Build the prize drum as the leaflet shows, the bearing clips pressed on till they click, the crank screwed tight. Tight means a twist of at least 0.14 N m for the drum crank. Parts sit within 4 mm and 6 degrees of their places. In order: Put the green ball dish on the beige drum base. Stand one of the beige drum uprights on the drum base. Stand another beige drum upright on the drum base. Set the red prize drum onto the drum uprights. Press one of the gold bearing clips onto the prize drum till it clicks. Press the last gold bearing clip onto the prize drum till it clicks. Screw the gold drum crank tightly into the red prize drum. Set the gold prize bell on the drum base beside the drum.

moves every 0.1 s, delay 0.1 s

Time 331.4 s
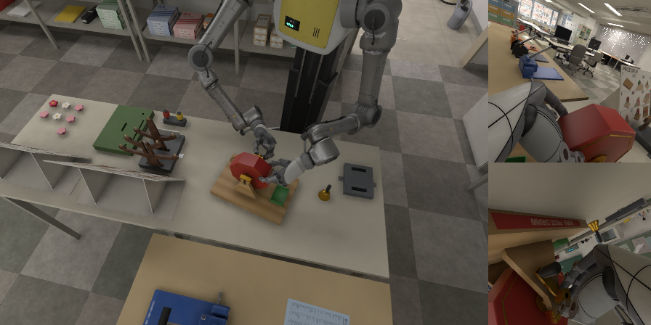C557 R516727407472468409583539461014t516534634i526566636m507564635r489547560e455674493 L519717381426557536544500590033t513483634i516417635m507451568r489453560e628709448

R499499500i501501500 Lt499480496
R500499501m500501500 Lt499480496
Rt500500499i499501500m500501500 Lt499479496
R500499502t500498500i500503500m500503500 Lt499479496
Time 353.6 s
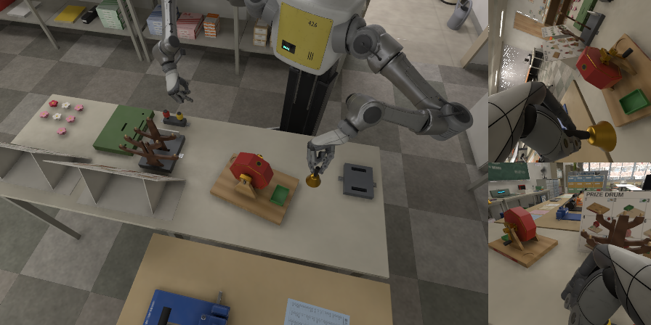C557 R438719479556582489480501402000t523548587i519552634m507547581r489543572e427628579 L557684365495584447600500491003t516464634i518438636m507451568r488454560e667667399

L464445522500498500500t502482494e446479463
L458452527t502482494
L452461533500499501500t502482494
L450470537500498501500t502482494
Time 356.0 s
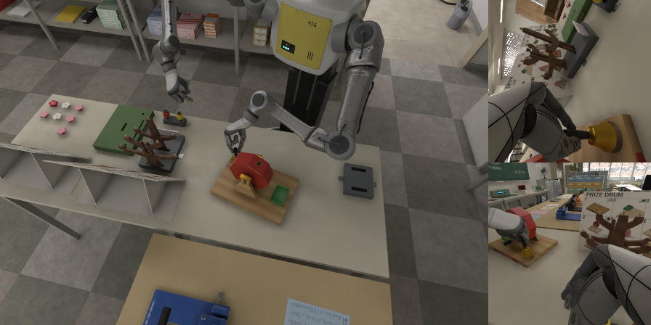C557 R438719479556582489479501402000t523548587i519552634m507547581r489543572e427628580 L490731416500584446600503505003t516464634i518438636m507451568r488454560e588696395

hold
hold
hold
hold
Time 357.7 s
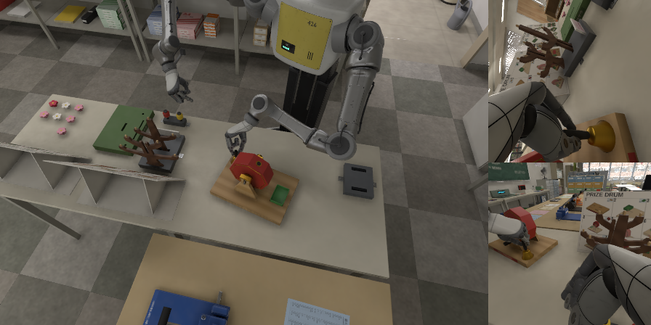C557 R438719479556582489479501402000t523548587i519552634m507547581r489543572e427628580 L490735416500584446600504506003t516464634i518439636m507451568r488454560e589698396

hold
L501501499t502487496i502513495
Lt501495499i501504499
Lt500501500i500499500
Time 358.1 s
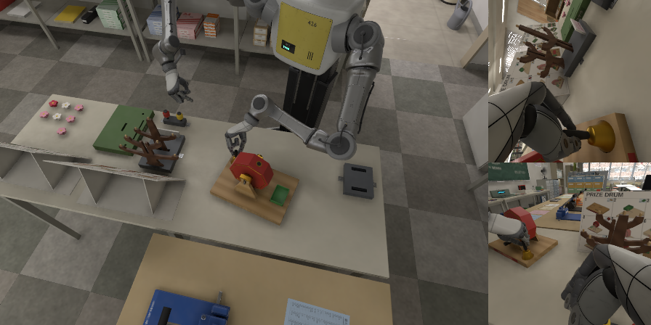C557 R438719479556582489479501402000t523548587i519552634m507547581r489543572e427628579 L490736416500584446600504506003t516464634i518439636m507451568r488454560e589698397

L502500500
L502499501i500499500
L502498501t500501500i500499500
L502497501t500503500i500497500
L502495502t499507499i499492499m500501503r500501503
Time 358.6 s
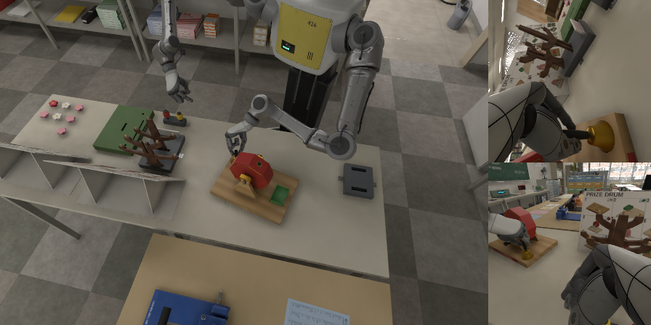C557 R438720479556582489479501402000t523548587i519552634m507547581r489543572e427628579 L491736416500584446600504506006t516466634i518436636m507451568r488454560e589698397

L502486508t499508500i499489499m500501505r500501506e493494498
L501475514t499507500m500502508r501501506
L501461518t499503500i499495500m500501504r501501506
L501449517m500500506r501501505
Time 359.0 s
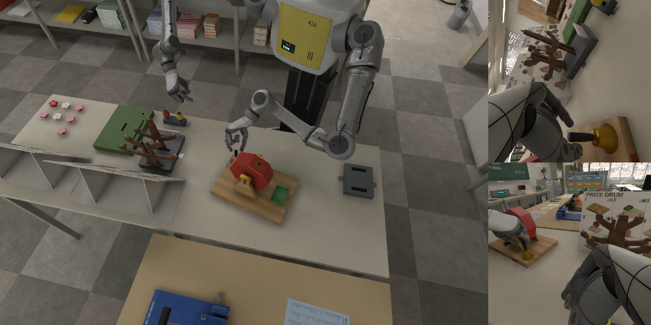C557 R438719479556582489479501402000t523548587i519552634m507547581r489543572e427628579 L491730419499584446600504505018t515474634i517426635m507453573r489455565e587697396

L501440506m500500505r500501504e477474491
L501436493r500501503e482466485
L501438486e486466485
L501445485e490469487
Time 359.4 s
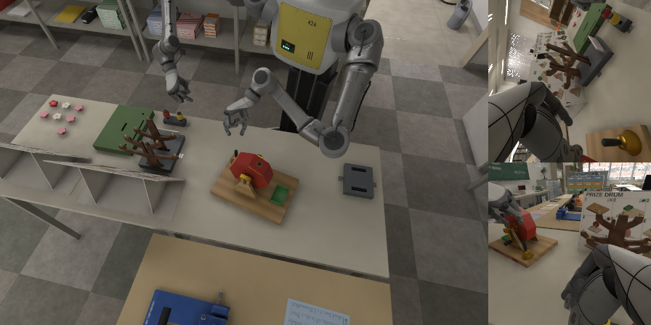C557 R438719479556582489479501402000t523548587i519552634m507547581r489543572e427628579 L491706422499584446600504505019t514474634i516424635m507453579r489456571e579687393

L501455488e492473490
L501466492
L501481495
L502493498m500500501
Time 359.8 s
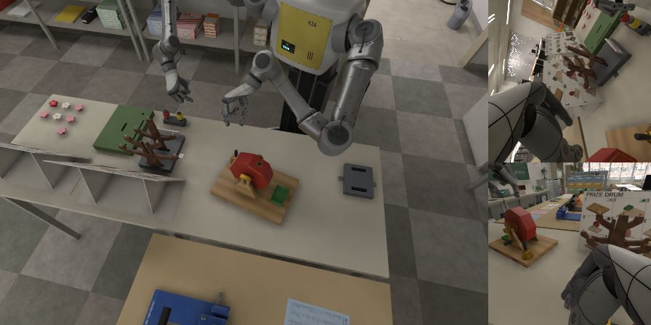C557 R438719479556582489480501402000t523548587i519552634m507547581r489543572e427628579 L491687417500584446600504505020t514475634i516424635m507453579r489457571e575676388

hold
hold
hold
hold
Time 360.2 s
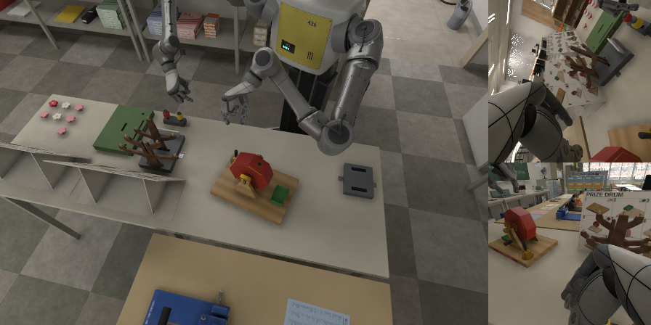C557 R438719479556582489479501402000t523548587i519552634m507547581r489543572e427628579 L491685416500584446600504506019t514475634i516424635m507453580r489457571e575675388

hold
L501499500
hold
hold
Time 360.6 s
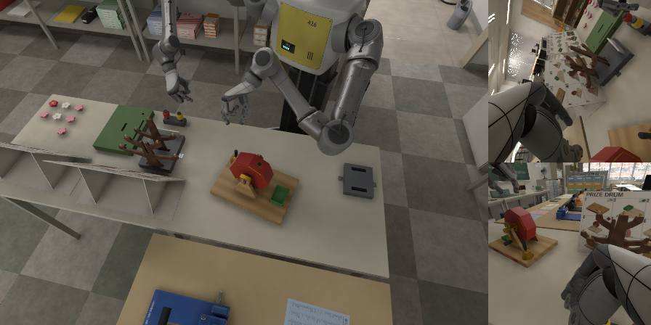C557 R438719479556582489479501402000t523548587i519552634m507547581r489543572e427628579 L491685416500584446600504506019t514475634i516424635m507453580r489457571e575675388

hold
hold
hold
hold
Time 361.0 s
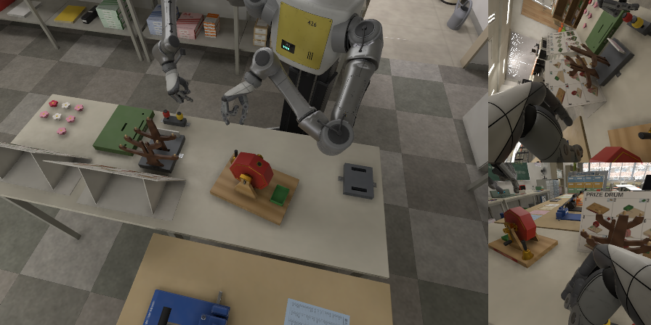C557 R438719479556582489479501402000t523548587i519552634m507547581r489543572e427628579 L491685416500584446600504506019t514475634i516424635m507453580r489457571e575675388

done
